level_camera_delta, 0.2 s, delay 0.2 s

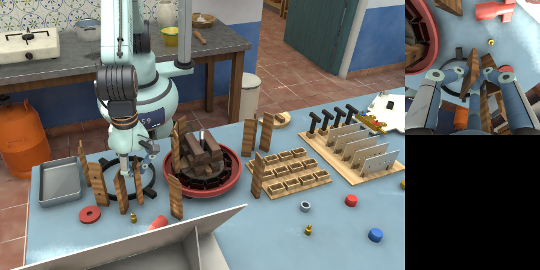R -169 563 611, 2 100 0, -93 2 -36, 8, tips 0 -15 146, 5 9 142, -5 9 142. Base. Camera 687, 0 59 81, 100 -1 0

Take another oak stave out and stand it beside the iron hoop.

R501514500501501499520t500532478i474479473m526479474 B500500500
